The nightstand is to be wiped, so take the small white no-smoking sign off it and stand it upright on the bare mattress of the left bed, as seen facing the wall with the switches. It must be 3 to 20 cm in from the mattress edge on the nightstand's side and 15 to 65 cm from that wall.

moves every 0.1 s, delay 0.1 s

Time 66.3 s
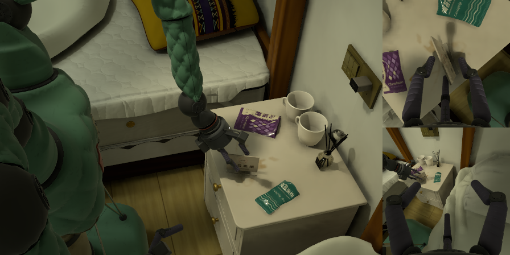C547 R501705356574531560567458439102e450599314 L533760460554584489487496401054e476629491

hold
hold
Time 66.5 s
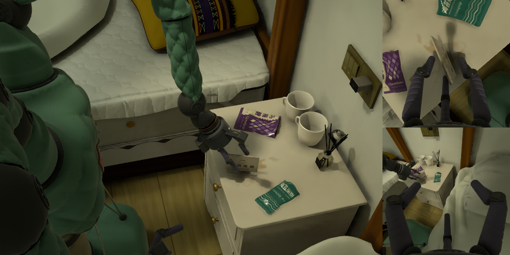C547 R501705356574531560567458439102e450599314 L533760461554583489487496401054e476629491

L500498500500500500460
L499498500500500500470
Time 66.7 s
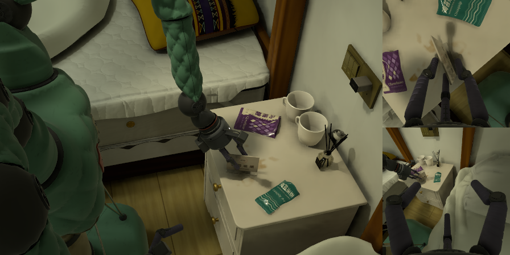C547 R501705356574531560567458439102e450599314 L533760461554584489487496401030e476629491

hold
hold
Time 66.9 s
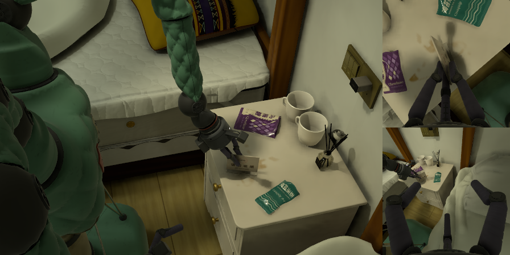C547 R501705356574531560567458439102e450599314 L533760461554584489487496401014e476629491

hold
hold
